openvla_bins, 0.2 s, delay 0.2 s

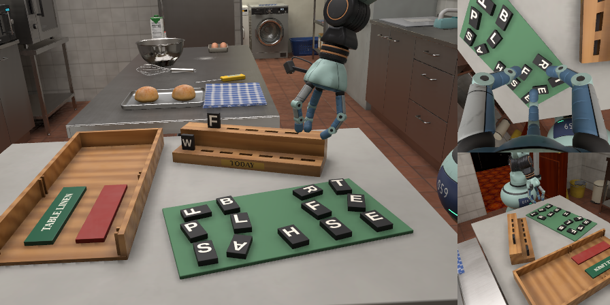R 180 -53 960, -26 94 21, 84 11 54, 47, tips 0 -32 146, 27 16 147, -27 16 147. Base. Camera 481, -4 -93 -37

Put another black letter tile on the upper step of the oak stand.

128 128 128 128 128 128 85 128 128 128 128 128 128 128 128 128 128 129 128
